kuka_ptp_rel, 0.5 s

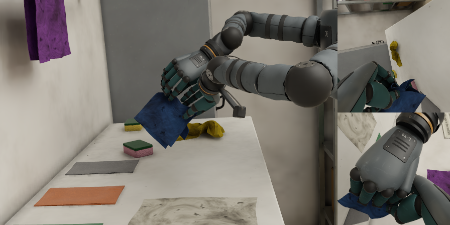R joints 102 26 -100 112 39 -61 24, 523 16 213, 69 -26 -68, 40 91 6, 0, tips 16 34 124, 21 49 125, 4 48 126, -13 47 122, -27 49 109. L joints 70 53 -74 112 94 -35 -88, 480 33 160, 75 -33 -57, 44 89 7, 0, tips 15 -40 123, 20 -54 124, 4 -50 127, -13 -47 121, -27 -49 109. Torso joints 774. Camera 380 1201 401, 13 -97 -19, -99 -11 -8

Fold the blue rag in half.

R: PTP_REL {A1 -4.25, A2 0.22, A3 -5.07, A4 1.94, A5 -25.46, A6 -0.35, A7 1.05}
L: PTP_REL {A1 -10.38, A2 -2.54, A3 0.89, A4 -2.53, A5 -24.01, A6 19.73, A7 3.58}
SET_torso({t1 0.8})
